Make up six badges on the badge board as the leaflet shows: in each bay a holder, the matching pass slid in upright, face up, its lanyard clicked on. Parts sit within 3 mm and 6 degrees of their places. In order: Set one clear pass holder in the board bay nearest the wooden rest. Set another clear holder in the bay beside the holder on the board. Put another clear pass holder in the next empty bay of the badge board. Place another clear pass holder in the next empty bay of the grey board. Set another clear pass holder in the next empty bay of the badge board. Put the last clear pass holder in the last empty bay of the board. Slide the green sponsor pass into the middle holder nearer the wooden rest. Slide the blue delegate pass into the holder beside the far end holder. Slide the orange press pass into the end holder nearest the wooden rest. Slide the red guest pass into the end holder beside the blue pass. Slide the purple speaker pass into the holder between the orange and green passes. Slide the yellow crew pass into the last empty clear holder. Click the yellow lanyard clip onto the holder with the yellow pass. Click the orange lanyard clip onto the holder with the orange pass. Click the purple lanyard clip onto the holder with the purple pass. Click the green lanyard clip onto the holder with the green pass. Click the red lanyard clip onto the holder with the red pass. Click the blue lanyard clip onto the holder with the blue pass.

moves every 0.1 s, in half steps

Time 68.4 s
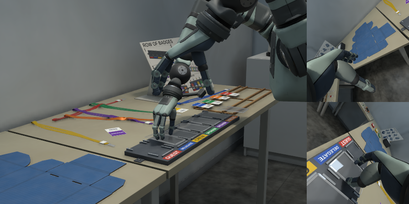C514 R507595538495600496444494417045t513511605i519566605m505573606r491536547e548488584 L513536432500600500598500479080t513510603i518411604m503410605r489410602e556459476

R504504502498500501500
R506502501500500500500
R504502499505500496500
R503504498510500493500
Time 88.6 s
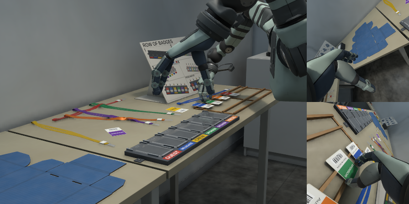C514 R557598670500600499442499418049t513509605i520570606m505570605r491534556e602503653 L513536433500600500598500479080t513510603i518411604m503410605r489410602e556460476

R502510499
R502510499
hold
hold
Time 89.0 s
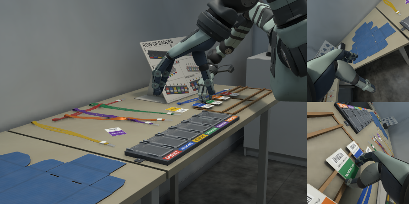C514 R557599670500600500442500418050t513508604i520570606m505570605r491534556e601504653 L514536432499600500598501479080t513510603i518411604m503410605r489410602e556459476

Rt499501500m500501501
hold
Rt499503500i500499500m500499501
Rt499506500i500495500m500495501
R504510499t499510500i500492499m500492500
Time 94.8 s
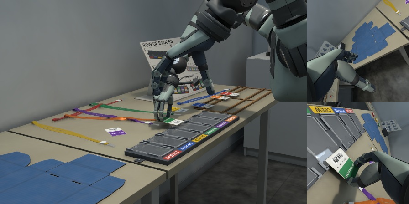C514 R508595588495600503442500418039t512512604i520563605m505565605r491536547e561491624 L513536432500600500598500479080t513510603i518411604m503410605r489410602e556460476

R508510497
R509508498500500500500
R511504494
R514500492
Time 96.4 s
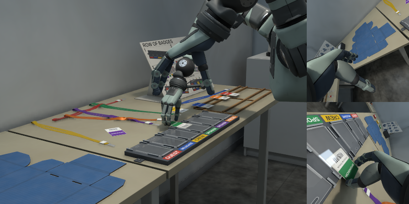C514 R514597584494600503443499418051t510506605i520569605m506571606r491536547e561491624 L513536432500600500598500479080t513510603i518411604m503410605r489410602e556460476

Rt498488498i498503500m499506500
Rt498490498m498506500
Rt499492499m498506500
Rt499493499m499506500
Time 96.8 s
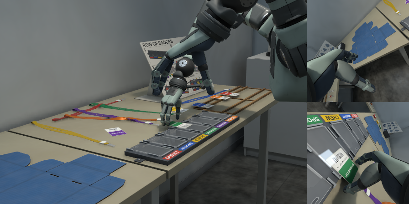C514 R514597584494600503443499418068t508493603i518571605m504578606r491536547e561491624 L513536432500600500598500479080t513510603i518411604m503410605r489410602e556460476

Rt499494499i499500501m499506500
Rt499493498m500506499
Rt499493498m500506500
Rt499494497i500502500m500506499
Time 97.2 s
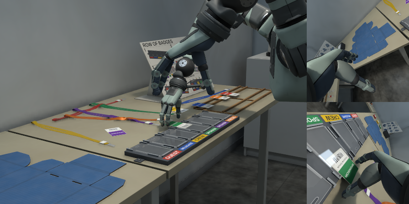C514 R514597584494600503443499418080t507485601i517571606m504586606r491536547e561491624 L513536432500600500598500479080t513510603i518411604m503410605r489410602e556460476

Rt499493497i500503500m500506499
R502496499t499493496i500506500m500518495
R502490499i500505500m500518494
R501484504i500505500m500518493
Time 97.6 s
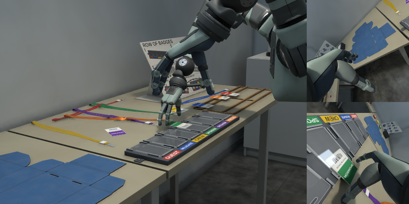C514 R514596583494600503443499418080t506477597i517577606m504603601r491536547e561490624 L513536432500600500598500479080t513510603i518411604m503410605r489410602e556460476

R498486521500500497500i500504500m500512495
R495494541500498493500i500504500m500508497
R491500559501498492500i500504500m500506498
R493504565502498489500i500504499m500506497
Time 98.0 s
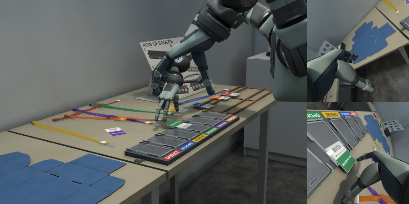C514 R513595593499600504444503417080t506477596i517582606m504614597r491536547e564489626 L513536432499600500598500479080t513510603i518411604m503410605r489410602e556460476

R495514551i500505499m500506497
R497522527502498496500i500505499
R500518510
Ri500503499
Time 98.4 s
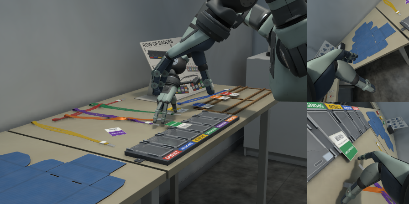C514 R512599598502600505445505417080t506477596i517588605m504619594r491536547e563492627 L513536432500600500598500479080t513510603i518411604m503410605r489410602e556460476

R503500500
Ri500501500
R504498499
R514498489
R526498478
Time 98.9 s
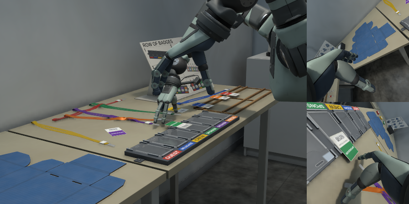C514 R513599598502600505445505417080t506477596i517589604m504619594r491536547e563492627 L513536432500600500598500479080t513510603i518411604m503410605r489410602e556460476

R531496472
R533496471
R534496472e507494502
R534498475
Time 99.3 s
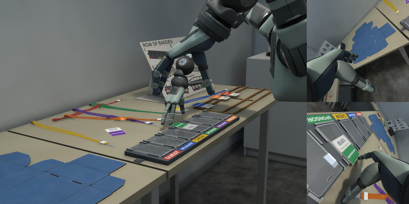C514 R520598592502600505445505417080t506477596i517589604m504619594r491536547e564490627 L513536432500600500598500479080t513510603i518411604m503410605r489410602e556460476

R530498480
R528500484
R524502492i501499501
R522502499i503497501
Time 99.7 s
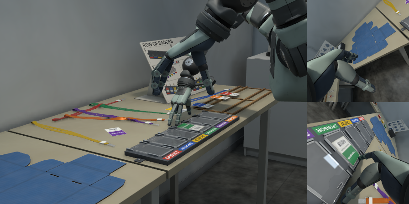C514 R525598588502600505445505417080t506477596i516590604m504619594r491536547e565488627 L513536432500600500598500479080t513510603i518411604m503410605r489410602e556459476

R520502503i503497501
R518504504i503497501
R517504503i503500501
R514504499500500497500i503503499
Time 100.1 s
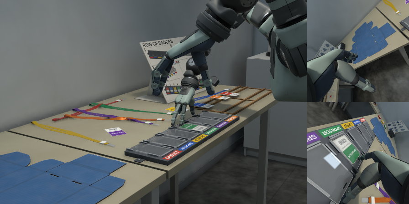C514 R528598588501600504444504417080t506477596i518588604m504619594r491536547e567488628 L513536432500600500598500479080t513510603i518411604m503410605r489410602e556460476

hold
R506500501i502501500
R501488504i501497501
R496478508i500497501
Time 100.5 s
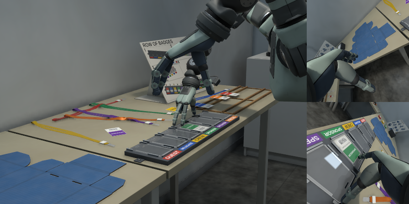C514 R529597589503600504444505417080t506477596i520591604m504619594r491536547e568487628 L513536432500600500598500479080t513510603i518411604m503410605r489410602e556460476

R496482508i498497501
Ri498501500
Ri499503499
hold
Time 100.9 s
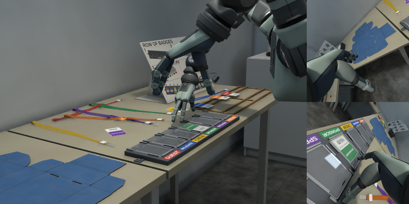C514 R528595590503600504445505417080t506477596i518588605m504619594r491536547e569486628 L513536432499600500598500479080t513510603i518411604m503410605r489410602e556460476

R502496503t507514507i502498500m501480509r500498509
R508488524t507517508i502494501m501465511
R516480548t506519507i502491501m501465509
R523480575498502501500t502515503i501490500m501476503
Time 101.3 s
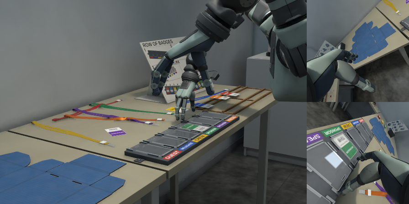C514 R529593595503600505445505417080t512491604i520582605m505589605r492534555e573484630 L513536432500600500598500479080t513510603i518411604m503410605r489410602e556460476

R530484595497502502500t501512501i500489500m500488501
R532490603497502502500i500496500m500490500
R532496603498502501500t500504499i500496500m500495500
R532498603498504501500t500503498i500497500m500495500
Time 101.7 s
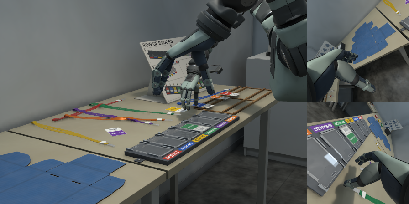C514 R535591616501600502443503418057t513504605i520574606m505574605r491534556e585484638 L514536432499600500598500479080t513510603i518411604m503410605r489410602e556460476

R532498603498504501500t500499500i500498500
R532500603498502501500t501515499i499490499m500489498r500500498
R532502603498502501500t500502500i500499500m500498500r501500500
R532506603497504502500t500507500i500497500m500497500r500500499
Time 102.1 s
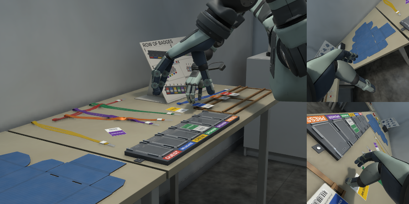C514 R542591638500600501441501419042t513512605i519566605m505567604r492534555e594487644 L513536432500600500598500479080t513510603i518411604m503410605r489410602e556460476

R531510596t499496500i501504500m500503501r500500501
R526518575
R516522553i500502500
R509514526
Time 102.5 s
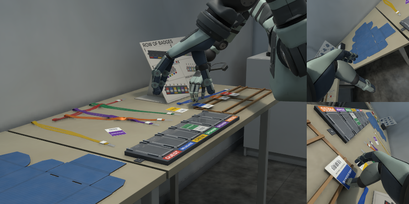C514 R547595655499600499440499420048t512509605i520570605m505570605r492534555e597495649 L514536433499600500598500479080t513510603i518411604m503410605r489410602e556460476

R503504508
hold
hold
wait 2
R500498497
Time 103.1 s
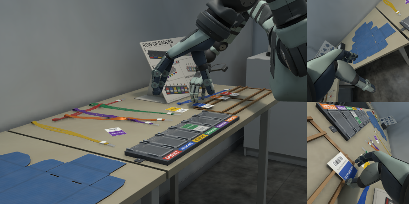C514 R547595656500600500440499420049t512508605i520570605m505570605r492534556e597496649 L513536433499600500598500479080t513510603i518411604m503410605r489410602e556460476

R501498494
hold
hold
hold
R500508497498502501500
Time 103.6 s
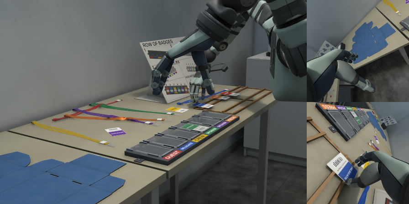C514 R547595655499600500440499420049t512508605i520570605m505570605r492534556e597495649 L513536432499600500598500479080t513510603i518411604m503410605r489410602e556460476

R502518496
R503520498e502518509
R502514499e502512506
R502510499e498510504
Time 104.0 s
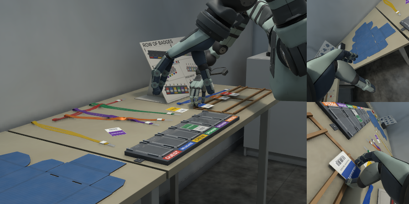C514 R547599655499600499440499420049t513508605i520570605m505570605r492534556e597498650 L513536433499600500598500479080t513510603i518411604m503410605r489410602e556459476

R502508499e497508502
R502510499t500501500
hold
Rm500501500
Rt500503500m500502500
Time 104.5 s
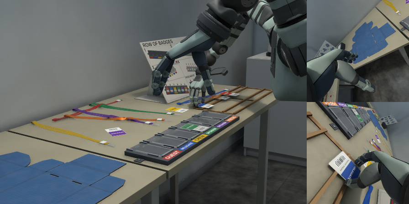C514 R547599655499600500440499420051t513507604i520570605m505570605r492534556e597498650 L514536432499600500598500479080t513510603i518411604m503410605r489410602e556459476

Ri500498500m500499500
Rt500506500i500495500m500495500
Rt500509500i500491500m500491500
Rt500513500i500489500m500493500
Ri500495500m500495500
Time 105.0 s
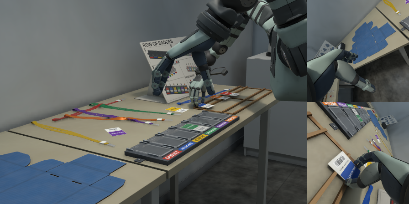C514 R547599655499600500440499420042t513508605i520564606m505563605r492534556e597498650 L514536432499600500598500479080t513510603i518411604m503410605r489410602e556459476

Ri500495500m500496500
Rt500502500i500499500m500499500
Rt500506499i500496499m500497499r500500499
Rt500511499i499495499m500495499r500500497
Rt500513499i499494499m500495499
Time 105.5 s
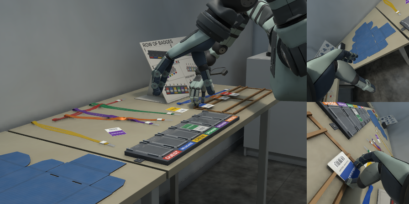C514 R547599655499600500440499420039t513508604i520560605m505561605r492534554e597498650 L513536432499600500598500479080t513510603i518411604m503410605r489410602e556459476

hold
Rr500500498
Ri500497499m500495498r500500498
Rr500500498
hold
Rr500500498
R503504500
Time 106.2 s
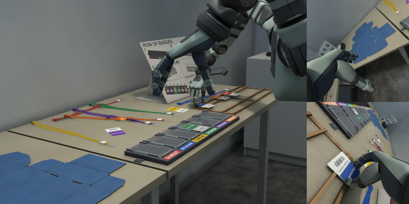C514 R547599655499600500440500420039t513508605i520560605m505561605r492534550e597498650 L514536432499600500598500479080t513510603i518411604m503410605r489410602e556459476

R503500500
R503494500r500501498
R504488499
R503476498
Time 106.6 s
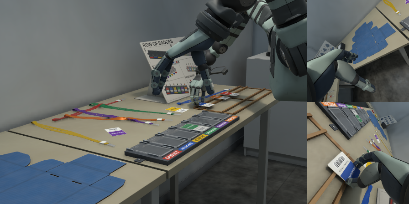C514 R547598655499600499440499420039t512509605i520560605m505562605r492535548e597498650 L513536433500600499598500479080t513510603i518411604m503410605r489410602e556459476

R500470497
R500478497r500501499
hold
R502498499
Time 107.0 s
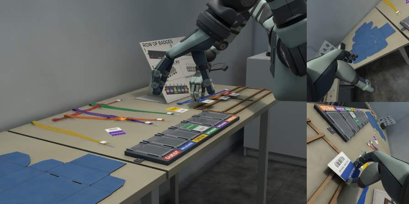C514 R547594655499600499440499420039t512509605i520560605m505562605r492536547e598495649 L513536432499600500598500479080t513510603i518411604m503410605r489410602e556459476

hold
hold
hold
R490486480
R478478457
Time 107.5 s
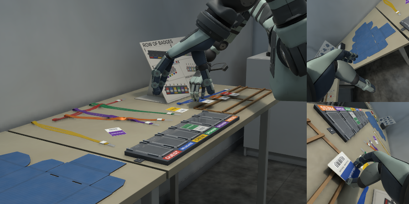C514 R546594654499600499440499420039t512509605i520560605m505562605r492536547e598494649 L514536433499600500598500479080t513510603i518411604m503410605r489410602e556459476

R462476431
R453482416
R451490410501498502500
R449494408e464490482
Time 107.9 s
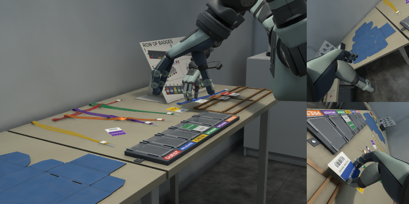C514 R537590638499600499440499420039t512509605i520560605m505562605r492536547e592489644 L513536432500600500598500479080t513510603i518411604m503410605r489410602e556459476

R449496408e460496483
R449498408501500502500e455496479
R451498410e447498475
R449498411e444500472
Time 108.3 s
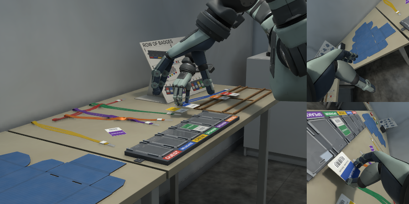C514 R525590619498600500440499420039t512509605i520560605m505562605r492536547e583487640 L513536432499600500598500479080t513510603i518411604m503410605r489410602e556459476

R448498409501498502500e441502467
R449500408e440504462
R449498408e442504458
R449498411e441506454
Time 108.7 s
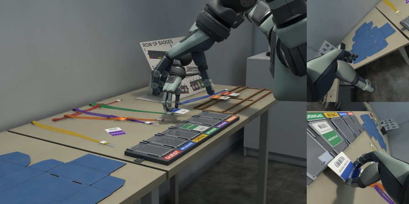C514 R514590599498600501441500419039t512509605i520560605m505562605r492536547e571488632 L513536432500600500598500479080t513510603i518411604m503410605r489410602e556459476

R449498411501500502500e443508450
R449498411501498502500
R449498411
R449498411501500502500
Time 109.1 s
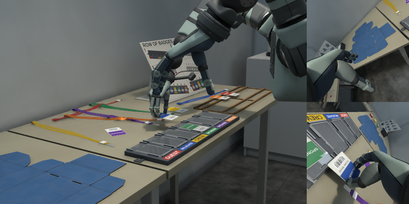C514 R503590580498600501442500419039t512509605i520560605m505562605r492536547e559489620 L513536432500600500598500479080t513510603i518411604m503410605r489410602e556459476

R449500411501500502500
R449502411
R450506412501498502500
R453512416
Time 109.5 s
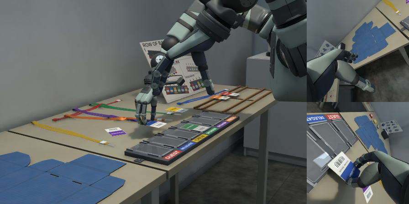C514 R492591561498600502442500418039t512509605i520560605m505562605r492536547e549493606 L513536432500600500598500479080t513510603i518411604m503410605r489410602e556459476

R464520435
R477524459500500503500
R489516481
hold
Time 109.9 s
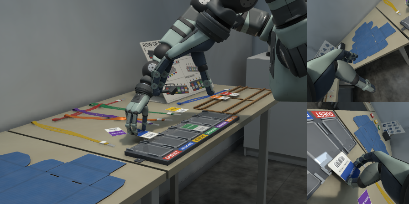C514 R485595550497600502443500418039t512509605i520560605m505562605r492536547e544499598 L513536432500600500598500479080t513510603i518411604m503410605r489410602e556459476

hold
R504498502
hold
hold
R502498503
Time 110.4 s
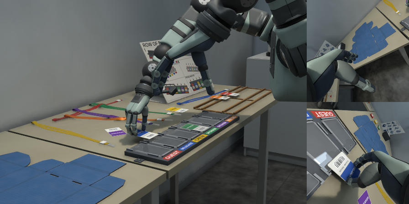C514 R485595550496600502443500418039t512509605i520560605m505562605r492536547e544499598 L513536432500600500598500479080t513510603i518411604m503410605r489410602e556459476

R504498505
hold
hold
hold
R506506501
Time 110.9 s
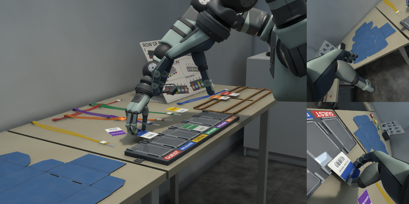C514 R486595551496600502443500418039t512509605i520560605m505562605r492536547e544499598 L513536432500600500598500479080t513510603i518411604m503410605r489410602e556459476

R507512500
R506510498
R508506497
R511502494
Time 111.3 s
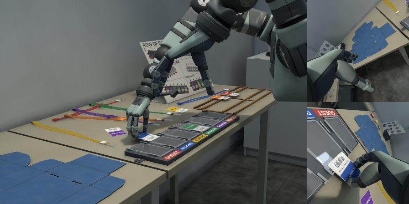C514 R487597550496600502443500418039t512509605i520560605m505562605r492536547e544500598 L513536432500600500598500479080t513510603i518411604m503410605r489410602e556459476

R514500495
R514498495
R515498494
R516498491
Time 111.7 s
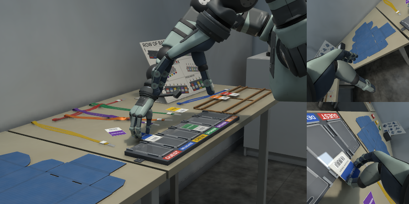C514 R489597549496600502443500418039t512510605i520560605m505562605r492536547e544499598 L513536432500600500598500479080t513510603i518411604m503410605r489410602e556459476

R514498492
R509500496
hold
hold
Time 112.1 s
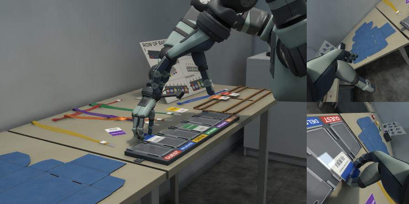C514 R491597547496600502443500418039t512510605i520560605m505562605r492536547e544498597 L513536432500600500598500479080t513510603i518411604m503410605r489410602e556459476

hold
Rt499492500i500506501m500505501
Rt498494500m501505501
Rt498489499i499506500m501505501
Rt498489499i498506500m500506501
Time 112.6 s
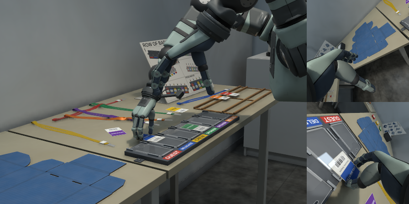C514 R491597548496600502443500418050t510504605i520566606m506567606r492536547e544498597 L513536432500600500598500479080t513510603i518411604m503410605r489410602e556459476

Rt499491499i498506500m498506501
Rt499492499i499504500m498506501
Rt499493498i499503500m498506500
Rt499493498m499506500
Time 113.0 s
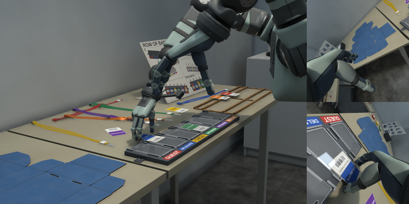C514 R491597548496600502443500418066t509493603i518571605m504574607r492536547e544498597 L513536432500600500598500479080t513510603i518411604m503410605r489410602e556459476

Rt499493498m500506500
Rt499494498m500506500
Rt499494498m500506500
Rt499494497i500501500m500506499
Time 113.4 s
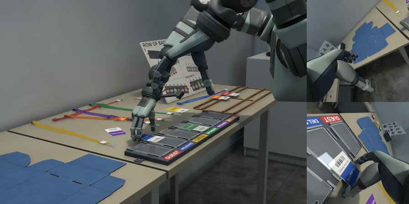C514 R491597548496600502443500418078t508485601i517572605m504581607r492536547e544498597 L513536432500600500598500479080t513510603i518411604m503410605r489410602e556459476

R504496502t499491496i500504501m500518496
R504490502i500504501m500518496
R501482504i500504501m500518495
R497486522500500497500i500506500m500517493
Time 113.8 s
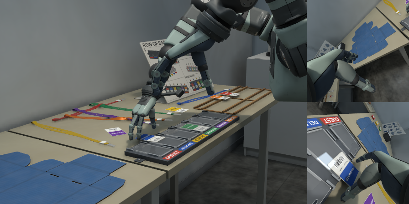C514 R491596548496600502443500418080t507480599i517577606m504600603r492536547e545497597 L513536432500600500598500479080t513510603i518411604m503410605r489410602e556459476

R493494545501498494500i500506499m500514493
R489500566502498493500i500507499m500511495
R485502574502498493500i500506498m500507496
R490512557502498493500i500505499m500505498
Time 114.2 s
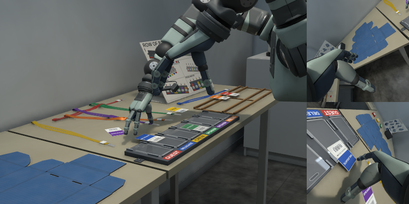C514 R488595560501600504444504418080t507479598i518586605m504615596r492536547e546497603 L513536432500600500598500479080t513510603i518411604m503410605r489410602e556459476

R496522535i500504499m500504498
R501518514
R501506504500500500500
hold
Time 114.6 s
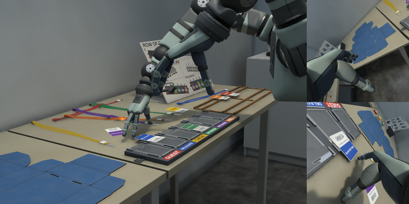C514 R487599564503600504444505417080t507479598i518588605m504619594r492536547e545500604 L513536432500600500598500479080t513510603i518411604m503410605r489410602e556459476

Rt500498499
R504498499
R514498489e502498503
R527496480
